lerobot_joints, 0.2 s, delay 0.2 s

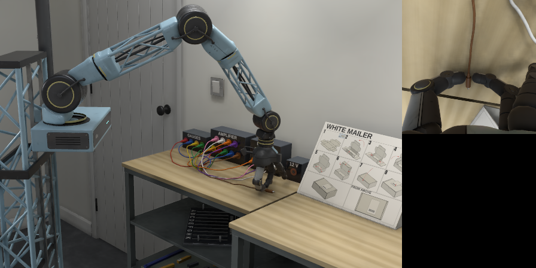R joints -2 58 13 90 -17 33 -36, 782 141 14, 1 3 -100, 52 85 3, 12, tips 0 -19 158, 30 125 157, 0 17 160, -30 125 157. Torso joints 657. Base. Camera 548 -1797 757, -1 97 -26, 100 1 1
{"j1.pos": -1.8, "j2.pos": 57.8, "j3.pos": 12.7, "j4.pos": 89.9, "j5.pos": -16.9, "j6.pos": 33.0, "j7.pos": -35.8, "grip.pos": 8, "thumb_x.pos": 0.0, "thumb_y.pos": -18.8, "thumb_z.pos": 157.7, "index_x.pos": 30.3, "index_y.pos": 124.6, "index_z.pos": 156.9, "middle_x.pos": 0.0, "middle_y.pos": 16.6, "middle_z.pos": 159.8, "ring_x.pos": -30.3, "ring_y.pos": 124.7, "ring_z.pos": 156.8, "t1.pos": 657.1, "forward.pos": 0.0, "left.pos": 0.0, "turn_left.pos": 0.0}

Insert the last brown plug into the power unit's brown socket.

{"j1.pos": -0.9, "j2.pos": 59.1, "j3.pos": 13.5, "j4.pos": 88.8, "j5.pos": -16.5, "j6.pos": 33.7, "j7.pos": -36.9, "grip.pos": 1, "thumb_x.pos": 0.0, "thumb_y.pos": -13.8, "thumb_z.pos": 157.7, "index_x.pos": 30.3, "index_y.pos": 124.9, "index_z.pos": 156.7, "middle_x.pos": 0.0, "middle_y.pos": 11.6, "middle_z.pos": 159.8, "ring_x.pos": -30.3, "ring_y.pos": 124.7, "ring_z.pos": 156.7, "t1.pos": 657.1, "forward.pos": 0.0, "left.pos": 0.0, "turn_left.pos": 0.0}
